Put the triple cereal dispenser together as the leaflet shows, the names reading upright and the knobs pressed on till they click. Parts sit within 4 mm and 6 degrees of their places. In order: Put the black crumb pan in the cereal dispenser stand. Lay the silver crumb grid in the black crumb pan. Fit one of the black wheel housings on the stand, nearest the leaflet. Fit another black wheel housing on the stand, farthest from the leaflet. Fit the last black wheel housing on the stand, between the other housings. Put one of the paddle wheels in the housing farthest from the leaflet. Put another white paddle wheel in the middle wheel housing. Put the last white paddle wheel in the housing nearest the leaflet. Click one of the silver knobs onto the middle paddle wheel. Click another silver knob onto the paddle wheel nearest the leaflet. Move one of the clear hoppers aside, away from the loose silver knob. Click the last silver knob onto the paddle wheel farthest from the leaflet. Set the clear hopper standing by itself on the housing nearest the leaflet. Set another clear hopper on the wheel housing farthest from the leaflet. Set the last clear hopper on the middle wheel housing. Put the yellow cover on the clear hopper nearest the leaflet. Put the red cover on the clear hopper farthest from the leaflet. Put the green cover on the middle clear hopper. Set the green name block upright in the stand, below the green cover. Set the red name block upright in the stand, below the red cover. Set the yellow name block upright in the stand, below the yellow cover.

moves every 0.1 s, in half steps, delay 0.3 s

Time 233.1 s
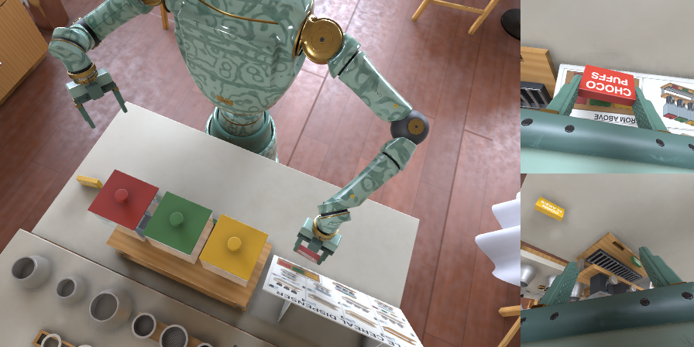C564 R408726397524591466581500559087e379720472 L551770314483593469587500451069e609691378

L399490538502496500500
L401490538
L401490538500498502500
L401488538500496502500
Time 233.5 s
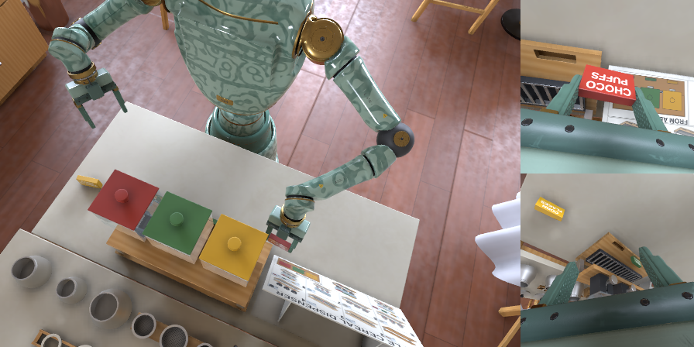C564 R408726397524591466581500559087e379720472 L530768322484594469589500454069e600697372

L401490538500496500500e420520470
L399490538
L402490536500498500500
L401488538500496500500
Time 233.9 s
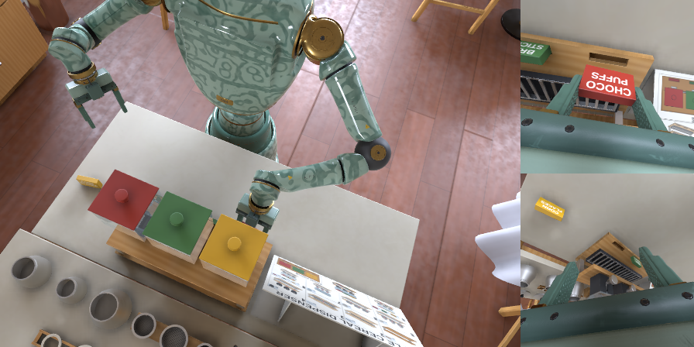C564 R408726397524591466581500559087e379720472 L508766330484594469590501456069e586704365

L401488538500496500500
L401488538
L403490538500498502500
L403492540500496502500
